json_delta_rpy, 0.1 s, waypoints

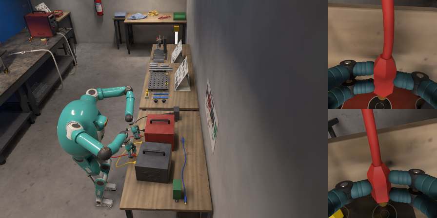R 422 -154 52, 26 -3 -97, 13 99 0, 18, tips 0 -20 131, 12 15 131, -12 15 131. L 442 73 48, 31 0 -95, 2 100 0, 17, tips 0 19 129, 12 -15 131, -12 -15 130. Base. Camera 741 -1493 1565, -3 80 -60, 100 3 -1

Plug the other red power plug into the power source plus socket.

{"right": {"position": {"x": 0.2, "y": 0.1, "z": 1.2}, "grip": 0.02, "thumb": {"thumb_x": 0.0, "thumb_y": 21.5, "thumb_z": -14.5}, "index": {"index_x": 0.0, "index_y": -19.6, "index_z": -15.7}, "middle": {"middle_x": 0.0, "middle_y": -17.8, "middle_z": -9.3}}, "left": {"position": {"x": -0.4, "y": -0.3, "z": 0.9}, "rotation": {"roll": -0.2, "pitch": 0.3, "yaw": 0.1}, "grip": 0.02, "thumb": {"thumb_x": 0.0, "thumb_y": -20.4, "thumb_z": -11.5}, "index": {"index_x": 0.0, "index_y": 19.0, "index_z": -12.9}, "middle": {"middle_x": 0.0, "middle_y": 18.6, "middle_z": -10.8}}, "base": {"forward": 0.2, "left": 0.1, "turn_left": 0.0}}
